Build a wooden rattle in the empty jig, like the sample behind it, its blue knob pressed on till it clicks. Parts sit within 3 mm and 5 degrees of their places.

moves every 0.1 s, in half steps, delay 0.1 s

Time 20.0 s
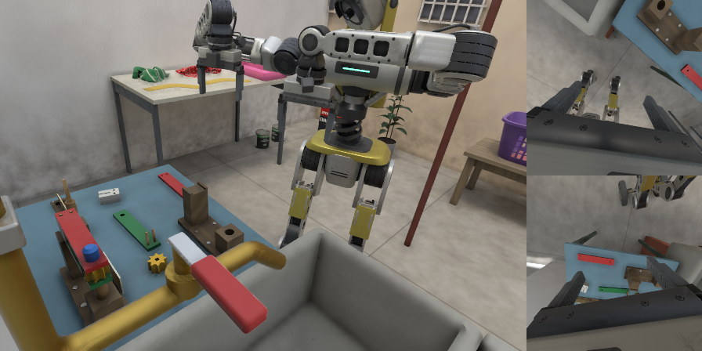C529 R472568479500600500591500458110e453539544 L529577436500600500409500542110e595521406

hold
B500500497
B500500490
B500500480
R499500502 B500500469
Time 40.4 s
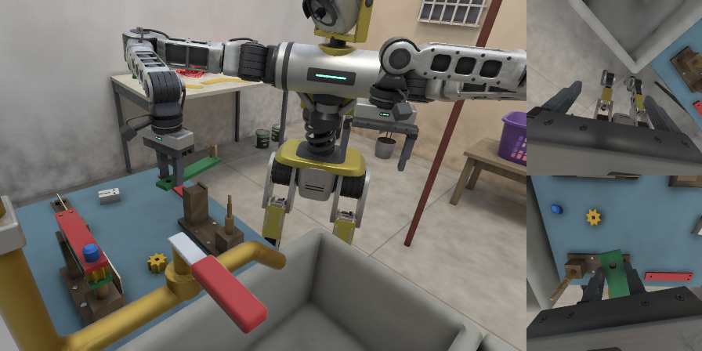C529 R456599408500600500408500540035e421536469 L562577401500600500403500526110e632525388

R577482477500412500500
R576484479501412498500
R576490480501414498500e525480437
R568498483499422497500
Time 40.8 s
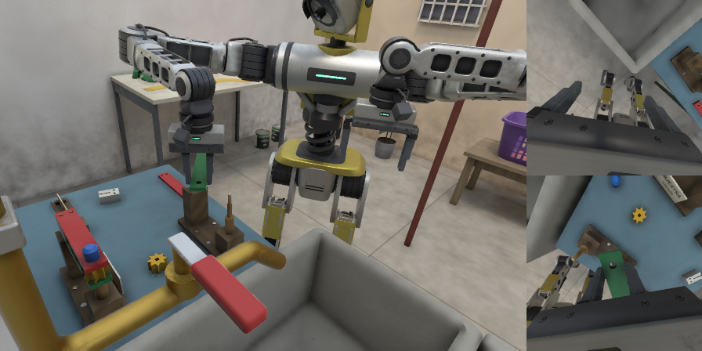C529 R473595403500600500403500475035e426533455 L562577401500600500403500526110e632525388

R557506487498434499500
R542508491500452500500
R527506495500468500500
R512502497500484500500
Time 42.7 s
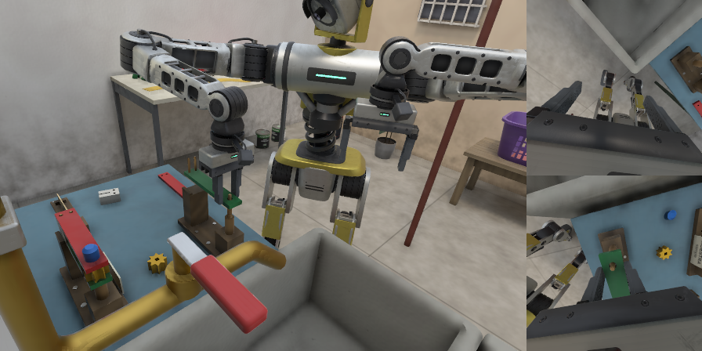C529 R485604401500600500426500433035e430535445 L562577401500600500403500526110e632525388

R500530500
R500522500
R500512500
R500504500
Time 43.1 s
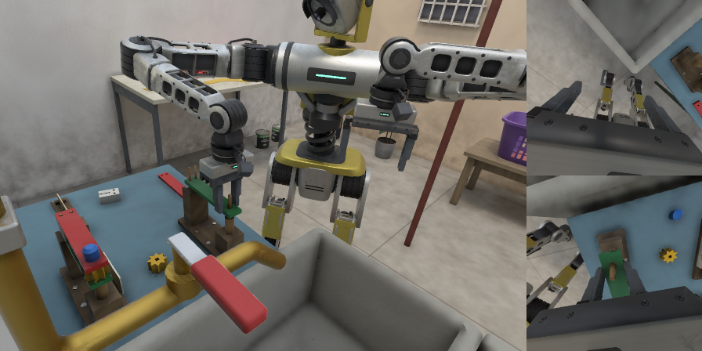C529 R485610401500600500426500433035e430538444 L562577401500600500403500526110e632525388

hold
R500500500
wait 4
R500500500
R500502500
R500506500
R500508500
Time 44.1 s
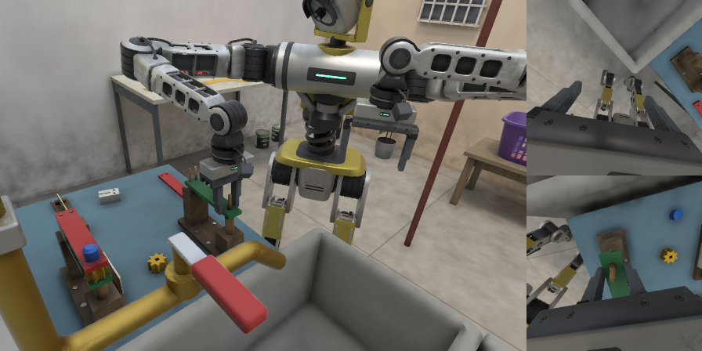C529 R485611401500600500426500433035e430539444 L562577401500600500403500526110e632525388

R500508500
R500508500
R499508502
R501510503
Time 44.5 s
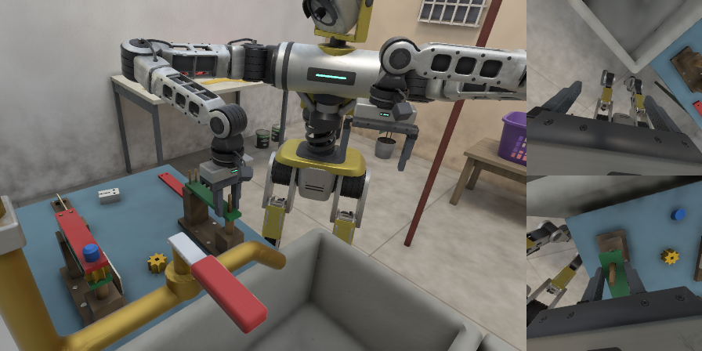C529 R485613401500600500426500432035e431540444 L562577401500600500403500526110e632525388

R502508501
hold
hold
hold
R498500499500500500523
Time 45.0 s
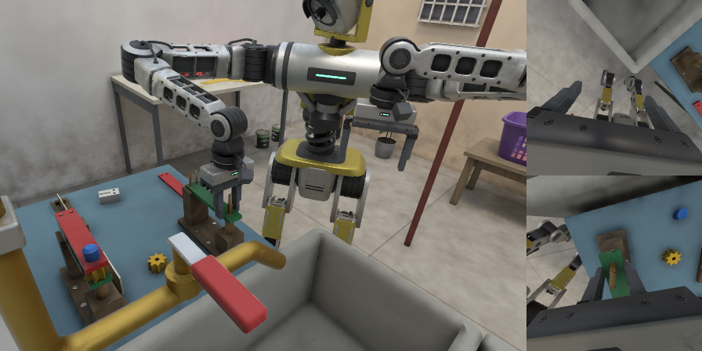C529 R485614401500600500426500432035e431540444 L562577401500600500403500526110e632525388

hold
hold
hold
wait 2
R500480500
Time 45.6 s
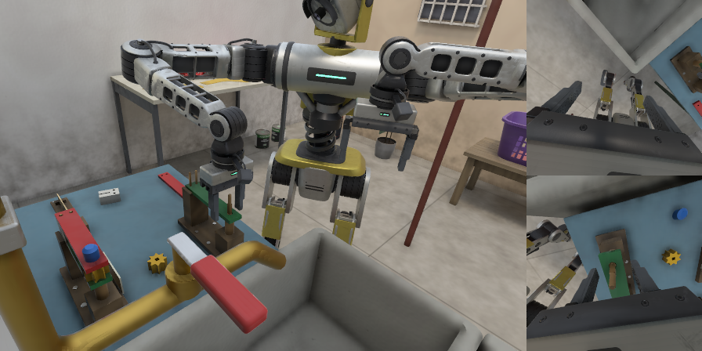C529 R485614401500600500426500432058e431540444 L562577401500600500403500526110e632525388

R498454499500502500503e496472509
R487424494500508500500
R467410486500518500504
R434440471501536498500
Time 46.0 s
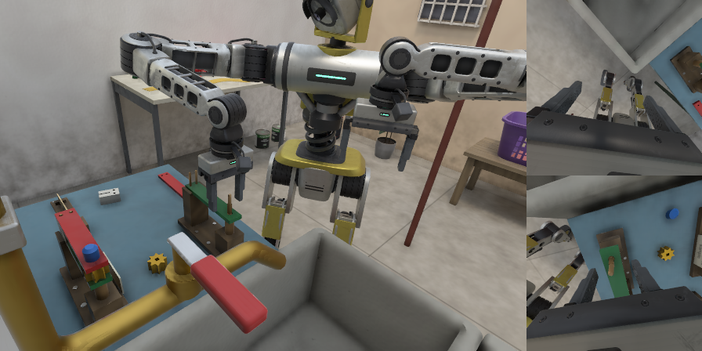C529 R483602400499600500423499436065e429534448 L562577401500600500403500526110e632525388

R408488461501550498504
R405542462500552500500
R417580465499546502504
R429598469499540502500e500530496 L500500500
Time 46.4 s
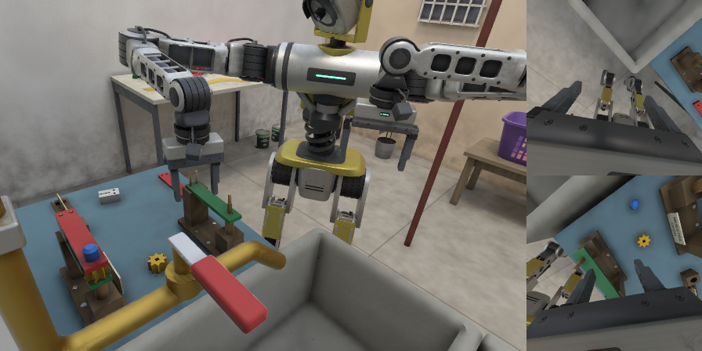C529 R465603392500600500406500466073e426537452 L561577401500600500403500526110e632525388

R433602473500536500500
R439594475500532500500
R448582478499528502503
R464560483499520502500
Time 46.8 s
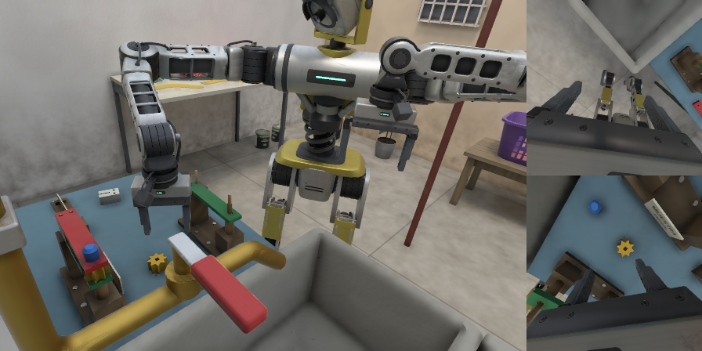C529 R451623387501600501400501491076e427545450 L561577401500600500403500526110e632525388

R478538490499512502500
R491518496
hold
R500500500498500499500
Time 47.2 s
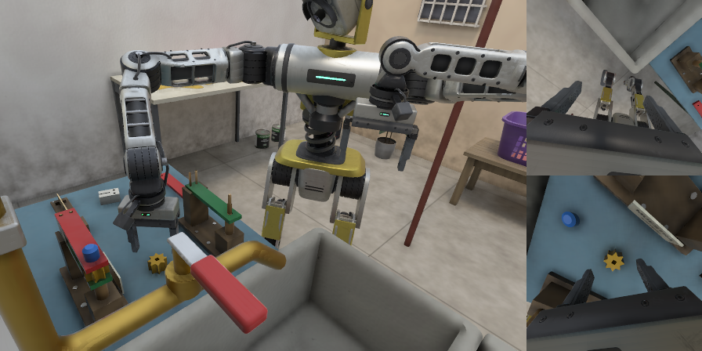C529 R447630385500600500400500499076e428547448 L561577401500600500403500526110e632525388

hold
hold
hold
R500520500500500500488
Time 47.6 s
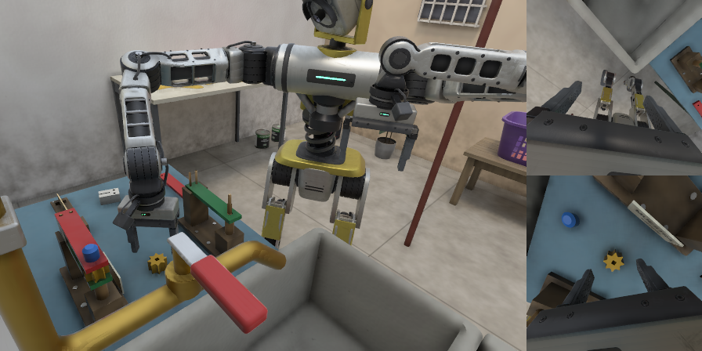C529 R447630385500600500400500499076e428547449 L561577401500600500403500526110e632525388

R502538501
R502544501
R501538498
R500530500
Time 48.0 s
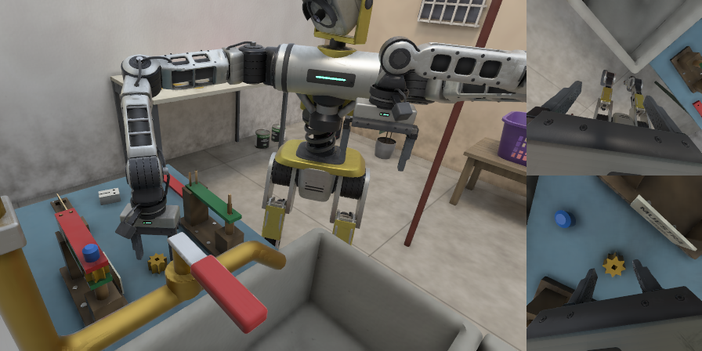C529 R447638385500600500400500499064e429551447 L561577401500600500403500526110e632525388

R500520500
hold
R501502498
R500500500500502500460
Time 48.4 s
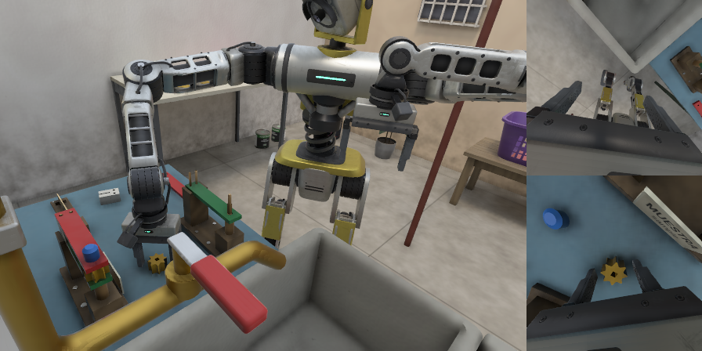C529 R447641385500600500400500499064e430552446 L561577401500600500403500526110e632525388

R500502500500502500460
R500502500500500500460
R500502500500498500490
R500502500500500500490
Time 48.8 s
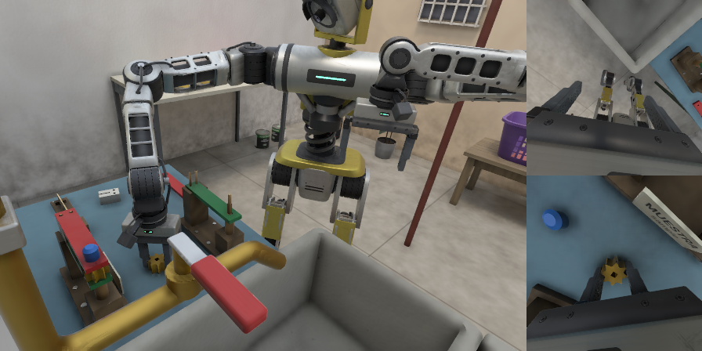C529 R447641385500600500400500500038e430552446 L561577401500600500403500526110e632525388

R500502500500500500490
hold
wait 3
R504476502
R509446504
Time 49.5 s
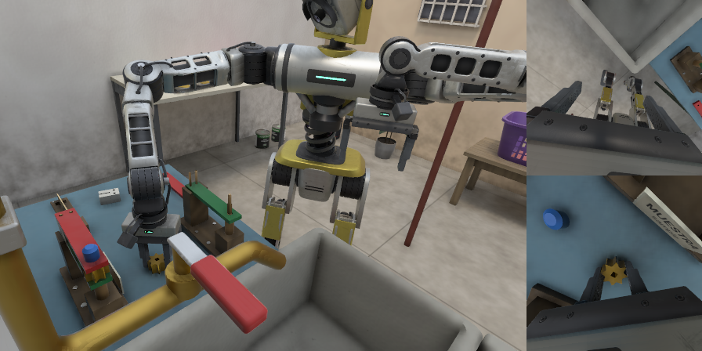C529 R447641385500600500400500499038e429552447 L561577401500600500403500526110e632525388

R529420509500502500500
R550408517
R560404522502502501500e494456513
R564406524503504499500e497458507
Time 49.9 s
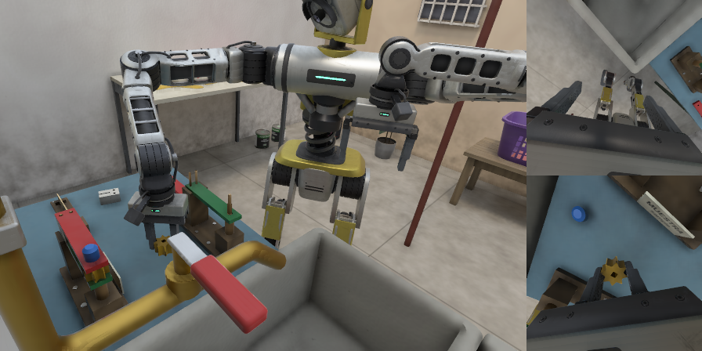C529 R455623387500600499400500500038e427543450 L561577401500600500403500526110e632525388

R566408524e501458503
R566408524500502500500
R568408525500504500500
R570412524
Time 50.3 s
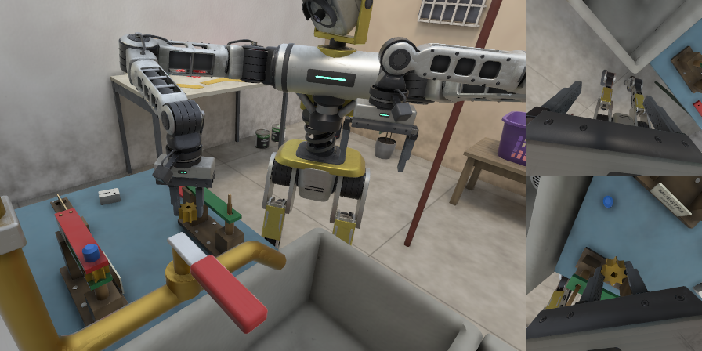C529 R469603392500600499400500503038e428535450 L561577401500600500403500526110e632525388

R572448525503502499500
R570486524502502501500
R553506518500502500500
R534510512
